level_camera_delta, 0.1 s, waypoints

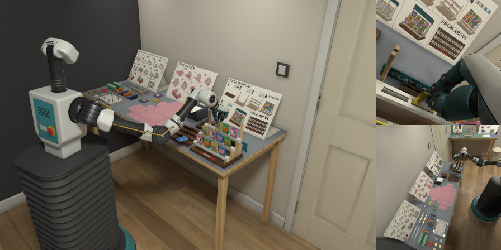R 172 811 1581, 1 99 11, 77 -8 64, 0, tips 15 40 125, 24 51 126, 6 52 125, -10 43 55, -22 42 50. Base. Camera 1798, 0 47 88, 100 0 0

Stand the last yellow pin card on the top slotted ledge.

R501503499501500500500t502511497i499495498m500495498r500500500l500500500 B500500500
